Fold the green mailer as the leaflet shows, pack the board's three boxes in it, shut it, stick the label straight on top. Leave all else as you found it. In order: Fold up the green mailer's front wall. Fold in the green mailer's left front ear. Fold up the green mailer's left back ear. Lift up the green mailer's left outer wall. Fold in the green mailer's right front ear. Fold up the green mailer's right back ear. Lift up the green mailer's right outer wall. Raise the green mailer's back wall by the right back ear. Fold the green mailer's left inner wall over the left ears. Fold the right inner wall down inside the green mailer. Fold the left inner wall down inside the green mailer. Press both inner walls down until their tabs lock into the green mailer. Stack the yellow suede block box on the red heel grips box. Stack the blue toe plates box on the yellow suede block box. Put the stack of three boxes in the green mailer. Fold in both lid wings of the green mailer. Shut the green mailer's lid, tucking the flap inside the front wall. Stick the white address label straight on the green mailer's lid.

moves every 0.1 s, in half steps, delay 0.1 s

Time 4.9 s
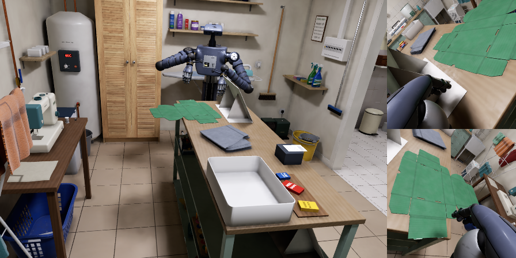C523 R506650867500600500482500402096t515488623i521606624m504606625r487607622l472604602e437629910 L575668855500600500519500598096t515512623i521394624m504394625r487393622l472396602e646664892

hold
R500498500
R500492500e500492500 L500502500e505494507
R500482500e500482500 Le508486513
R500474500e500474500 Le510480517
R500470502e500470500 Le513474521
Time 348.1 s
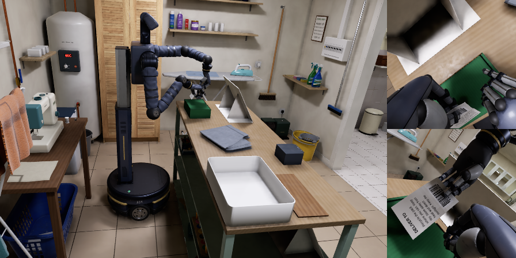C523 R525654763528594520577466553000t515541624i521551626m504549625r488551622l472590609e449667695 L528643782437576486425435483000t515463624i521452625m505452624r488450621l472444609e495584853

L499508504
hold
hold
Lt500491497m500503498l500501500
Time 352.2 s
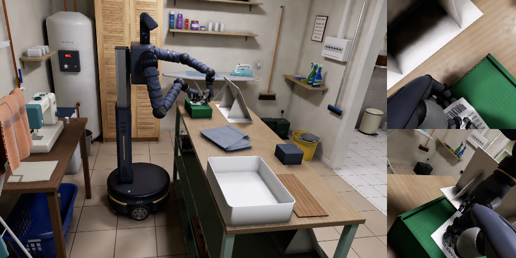C523 R517670784518597513581478555000t514548622i522552626m504550624r488551622l473586610e460666700 L537667785437576481424435494026t515475624i521434625m504434625r488436621l472433609e494599851

L539492508i499489499m500494501
L535486507i500497501
L531474508i500506502m500495500
L519460506i501508502
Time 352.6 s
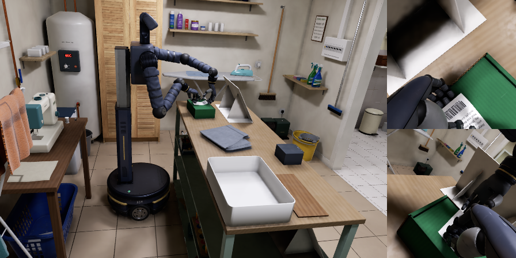C523 R517670784519597513581477555000t514548621i522552626m504551624r488551622l473586610e460666700 L542665786437575480424435494040t515479625i520419624m504428626r488427622l472425609e495599848

L505454507499504494500m499500500
L486460528496518481500m500502500e481472557
Rt503512494i498487495m501494498 L478468551492534466500m500503500e459474594
Rt502503498i499492497m500497499l500501500 L473480566490542457500e444484607
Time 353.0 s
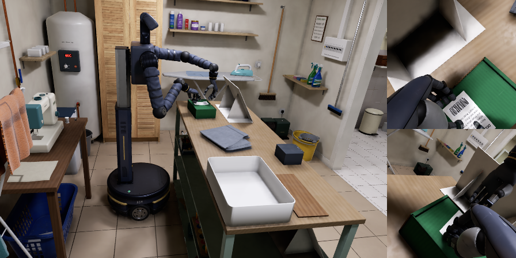C523 R517670784518597513581477555000t514548621i522552626m504550624r488551622l473586610e460666700 L544657788442579483419441499037t515479625i521427626m504426625r488427622l472425609e494594853

Rt501495501i500497499m500499501 L472490568490544455500e432500605
Rl500501500 L475494566490544455500e423506599
Ri500498500m500500501l500501500 L473496564488544455500
Rt501501499i499496499m500499500 L467504555486546458500
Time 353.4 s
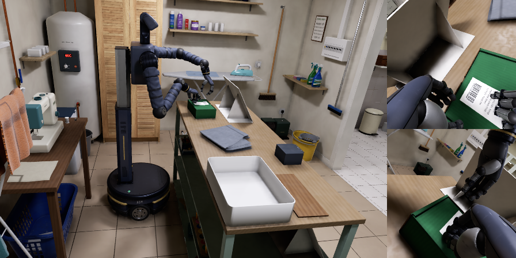C523 R517670784518597513581477555000t514546622i522552626m504550624r488551622l473587610e460666700 L539654803467594492409471531036t515479625i521427626m504428625r488427622l472425609e480593875

Rt502511495i499490496m500496499 L463510544485548462500
Rt503520489i498485493m501493497 L460518529482550466500
Rt503520490 L455524513480552469500
L453530501481554472500
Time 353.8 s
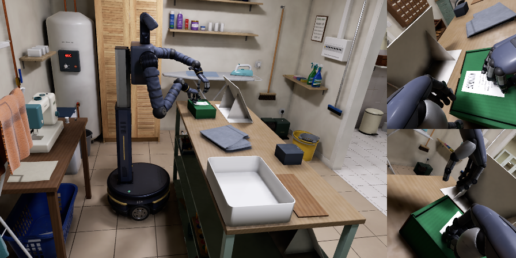C523 R517670785518597513581477555000t514548620i525549625m503550624r488551622l472588610e460666700 L532656812493599488422502563036t515479625i521427626m504428625r488427622l472425609e462598890

R495520497t502511495i495493497m501494498 L452532495481554474500
L453534493480554476500
Ri495492496 L454534493480552476500
Rt503510495i496490495m501493498 L463528493483542480500
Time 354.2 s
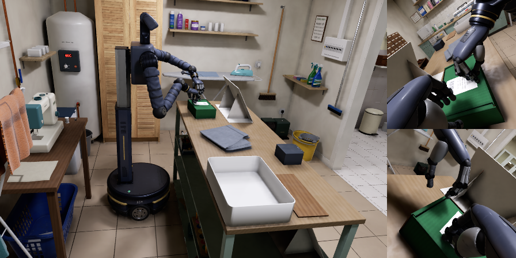C523 R517670785518597513581478555000t515555618i524547624m503550624r488551622l472588610e460666700 L522662811505596473455526586036t515479625i521427626m504428625r488427622l472425609e450607894

Rt502508496i497491496m501494498 L474520495489530486500
Rt501500499i499495498m501496499 L486510497493518493500
Rt500492502i501500500m501498500l500501500
Rt499488503i500503501m500499501
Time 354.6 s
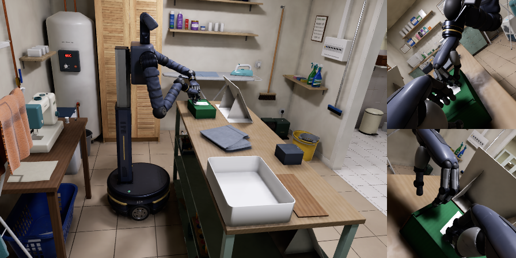C523 R517670785518597513581478555000t514555618i523547624m503550624r488551622l472588610e460666700 L515666810508592463480538590036t515479625i521427626m504428625r488427622l472425609e446614893

Ri500503501l500501500
Rt498489503i501503501l500501500
Rl500501499
Rt498490503i502504502 L502502498
hold
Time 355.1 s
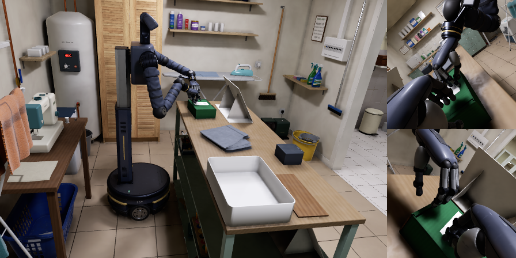C523 R517670785518597513581478555000t514552617i523546624m503550624r488551622l472589609e460666700 L515667810508592463480538590036t515479625i521427626m504428625r488427622l472425609e447614893

Rt497490503i502505502l500503499 L502502498
hold
Ri502505502
Rt496491503i503506502
R496514497t496490502 L510502500500498500500
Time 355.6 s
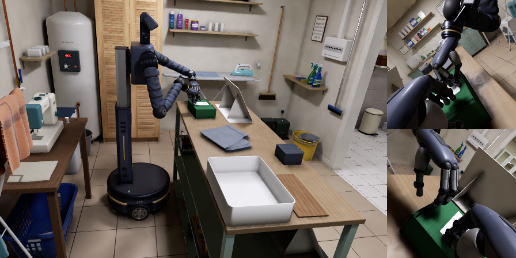C523 R517670785518597513580478555000t514551616i523546624m503550624r488551622l472588609e460666700 L516667810508592463480538590036t515479625i521427626m504428625r488427622l472425609e447615893

R496504497 L529504500500494500500
R496494497 L537512499500490500500e520502490
R498484498 L529524500500492500500
R507478495 L516532501
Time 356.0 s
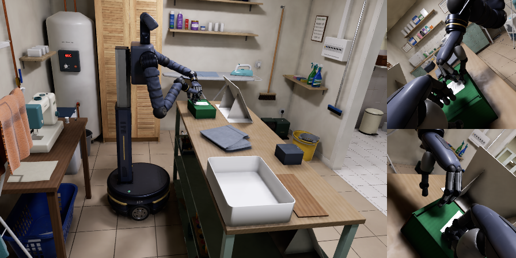C523 R516670784517598512581480555000t514548616i526550626m504547623r488551622l472589609e460666700 L520668809509592463476538589036t515479625i521427626m504428625r488427622l472425609e449615892

R520486490497496504500t495483504i500502501m500504502l500499500 L506536501500498500500
R532496484495492507500t494484504l500497500 L500530500
R541506479494492509500i499501500l500498500
R536514481496494507500t499495501i499501500l500501499 Li500501500
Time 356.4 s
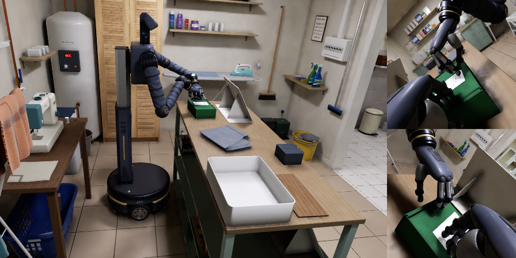C523 R520667782514598510580483558001t511535619i526552626m504550625r488551622l472585610e465664700 L523673810510592462475539588037t515479625i521427626m504427625r488427622l472425609e450618890

R522524490497496504500t502497501i499501500l500503498
R516524499t503498502i499502501l500503498 Li499502499
R527514507t503498501i499500500m500499499l500498498
R544512513t503510499i498494498m501496498l500490498
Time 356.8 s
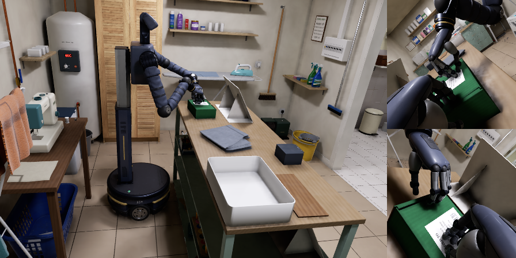C523 R525670780511599509578486561005t511530621i523549625m504550625r488551622l473583611e468663698 L523673810511592462475540588037t515479625i521426625m504427624r488427622l472425609e450619890

R560514516t504520494i498488495m501494497l500482498 L500520500i500503500m500501502
R566512517t503522493i498488494m501494497l500478499
R564506517t503516495l500481500e538484516
R552506525i497496497e545478509
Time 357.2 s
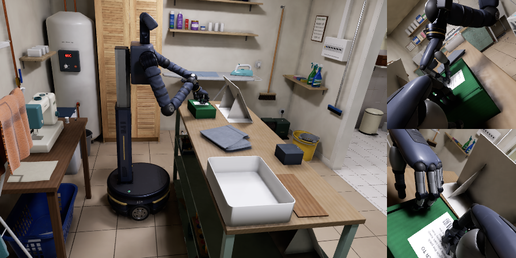C523 R535670783510599508578487561000t513539619i523542623m505546623r488551622l472564609e475661702 L523673809511592461475540588036t515479625i521427625m504428624r488427622l472425609e450619890

R535506538t503514495e547476511 Li500503500m501500503
R512506541e537480511
R485506536t504513495i496493496e517492507
R461506521i496492496e494504501
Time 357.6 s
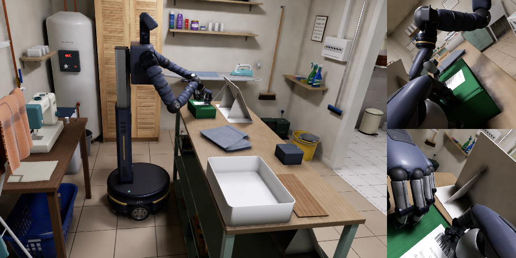C523 R542670790511599508578487561000t514542620i524545623m505547623r488551622l472553609e484656705 L523673809511592461475540588036t515479625i521428625m504428625r488427622l472425609e450619890

R447506502t503512495i497491496
R441506488t502506498i499493497m499497499 Lm499499502
R440506484t501497501i500497499m499500500
R444506485t500495504i499505502m499503502
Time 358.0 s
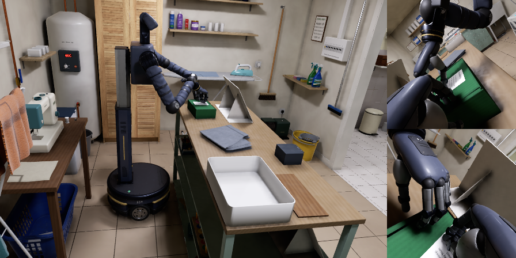C523 R532670791511599509578486561000t514542620i522546624m504548624r488551622l472553609e481658703 L523673810511592461475540588036t515479625i521428626m505428625r488427622l472425609e450619890

R450508486t501495503i500505502
R462502488t501497503
R479490494t501498502
R494482499
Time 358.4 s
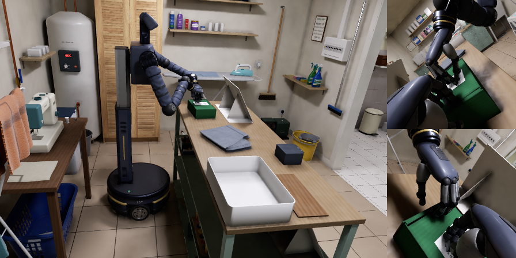C523 R522670788511599509578486561000t514540622i522551626m503551626r488551622l472553609e475660700 L523673810511592461475540588036t515479625i521428626m504428625r488427622l472425609e450619890

R502486500t501501501
Rt501503501i499499500
Rt501504500
Rt501504499i499496499m501498499 Li501502500
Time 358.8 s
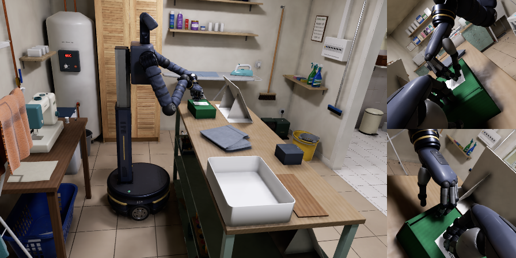C523 R521667788511599508578486561000t514540624i522552626m503551626r488551622l472553609e476660701 L523673810511592461475540588036t515479625i521428626m504428625r488427622l472425609e450619890

Rt502510496i499494497m501497498
Rt503519492i499489495m501495497
R506502499 Li501501499m499499502
Rt501508497i499494498m500498499
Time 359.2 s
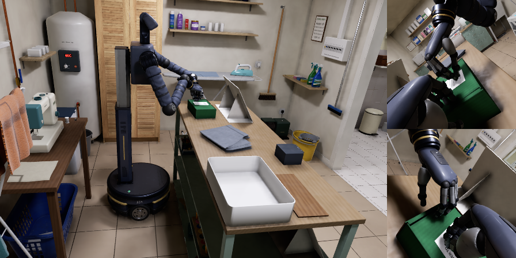C523 R521667788511599508578486561000t514544623i522551625m504549625r488551622l472553609e476660701 L523673810511592461475540588036t515479625i521428626m504428625r488427622l472425609e450619890

Rt500500499i499498500m499500500
R504502501 Li500501500
Rt500501499i500498499m500499500
R504500499t501501499m501500500 L498520500t500503500i499497501m500495503r500496500l501496500
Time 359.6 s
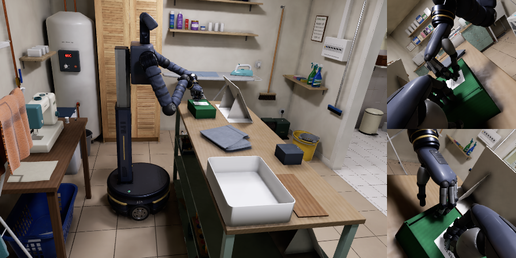C523 R521667788511599508578486561000t514541623i521551626m504550625r488551622l472553609e476660701 L523673810511592461475540588036t515479625i522428625m504428625r488427622l472425609e450619890

R507488493t500494501i501507501m500508501r499508502l498508502 L500506500t500512500i499487500m500485502r500488500l501489500
R513470484t500477503i502521503m499522503r499519502l497519503 L500484500505500503500t500516500i499479500m500482502r500486500l501486500
R519450465t500465501i500531501m500536501r500530501l501529501 L502446500505498503500i500485500m500480500r500488500
R525436446500502502500t500470500i499529499r501529498l502528497 L500414508504492503500i500495500m500493499e493448523
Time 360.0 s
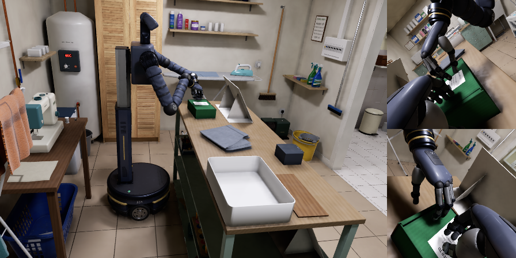C523 R523663785510599508578487561023t514527625i523565628m503565627r487565624l470567612e478659700 L523670810510592463474538589065t515492625i521412625m504412627r488414622l473412609e450618890

R528446422497504504500i498519498m501516498l502516497 L498412530507474504500m500501498l500498499e475430534
R529464404495506505500t501494499i499509498m500507498r500509498l501509497 L498424553513456507500
R533476394495506507500m500503499r500503500 L498434561517448509500
R533482392496506507500 L499442559514448511500m500501500l500501501
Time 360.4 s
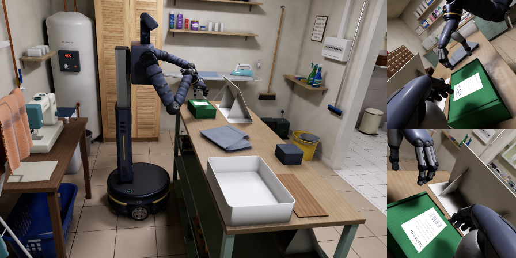C523 R529652767508600506581490558070t515504624i521589626m504589625r488589621l473588610e482655692 L523653818514595473453530583070t515496625i521410625m504410625r488410622l473409608e445604897

R534484390495508507500 L501456547511458508500
R534484390495508507500 L502470533507470505500l500500501
R533484396495506505500 L501484516504484503500l500499500
R531484406495506505500 L501496506502494502500
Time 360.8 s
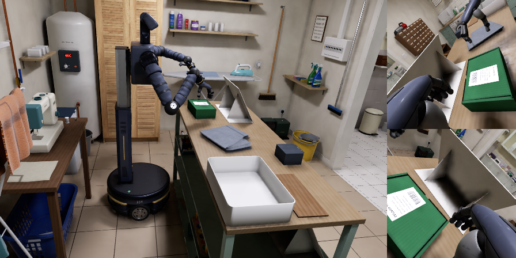C523 R537649744503600503584496554070t515504624i521590625m504589625r488590622l473589609e481649676 L523644828515598484430522568070t515496625i521410625m504410625r488410622l473410609e437594901

R523488427497504506500
R516492450497504504500
R509498473 L500500500
hold
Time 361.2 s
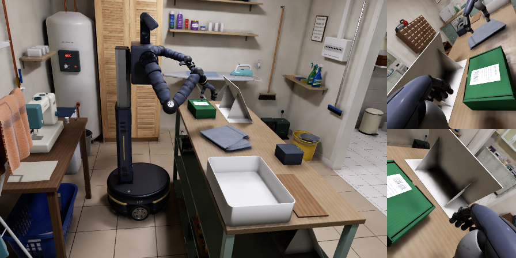C523 R541646729500600500586500552070t515504624i521590625m504589625r488590622l473589609e479644666 L523644828515598485430521568070t515496625i521410625m504410625r488410622l473409609e437594901

L500500500
hold
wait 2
R498498500 L498500500
R496498499
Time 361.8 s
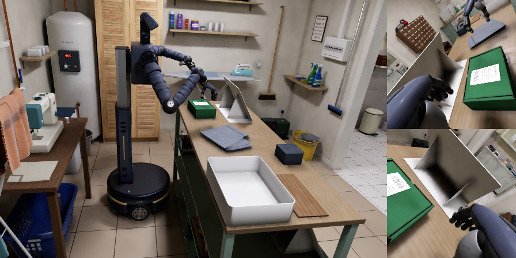C523 R541646729500600500586500552070t515504624i521590625m504589625r488590622l473589609e479643665 L523644828515598485430521568070t515496625i521410625m504410625r488410622l473409609e437594901

L498500500
hold
hold
hold
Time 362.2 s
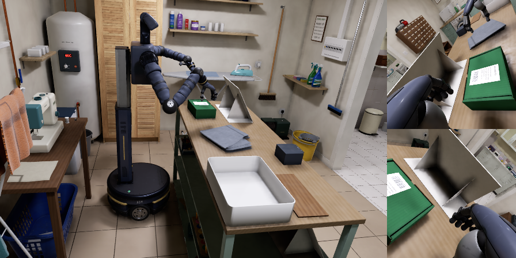C523 R541646729500600500586500552070t515504624i521590625m504589625r488590622l473589609e479643665 L523644828515598485430521568070t515496625i521410625m504410625r488410622l473409609e437594901

hold
hold
hold
hold
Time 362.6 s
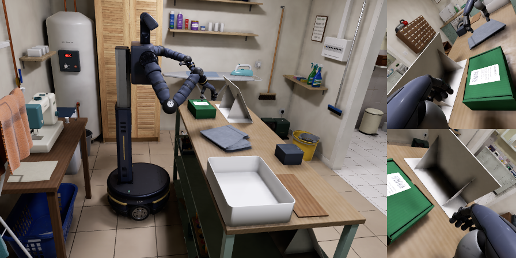C523 R541646729500600500586500552070t515504624i521590625m504589625r488590622l473589609e479643665 L523644828515598485430521568070t515496625i521410625m504410625r488410622l473409609e437594901

hold
hold
hold
hold
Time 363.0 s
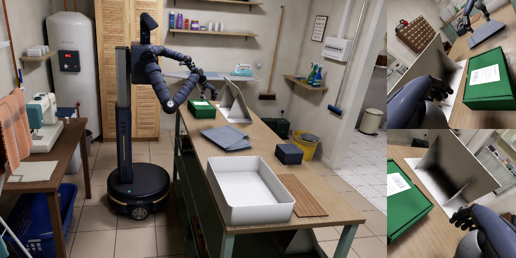C523 R541646729500600500586500552070t515504624i521590625m504589625r488590622l473589609e479643665 L523644828515598485430521568070t515496625i521410625m504410625r488410622l473409609e437594901

done
